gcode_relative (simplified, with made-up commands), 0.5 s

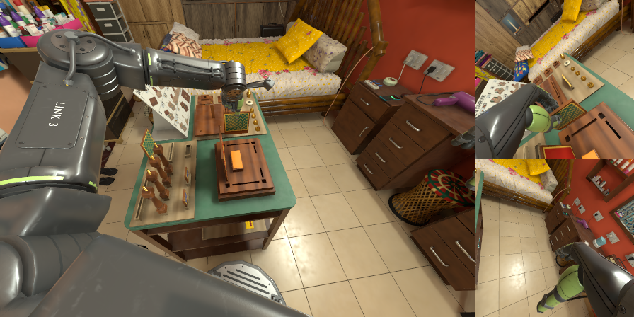R 409 -322 1118, 0 0 -100, 96 -26 -1, 96, tips 15 -12 123, 21 106 124, 4 106 125, -13 107 122, -28 104 102. L 613 195 967, 4 2 -100, -93 -37 -5, 1, tips 16 -40 124, 21 -56 125, 4 -56 124, -10 -40 67, -21 -39 60. Base. Head 18 50. Camera 96 22 1354, 61 20 -77, 31 -95 0

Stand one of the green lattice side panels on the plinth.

T1 G91 G1 X-0.1 Y0.5 Z0.2
T2 G91 G1 X-0.2 Y-1.5 Z-16.6 A0.1 B0.1 C0.3 S0.0
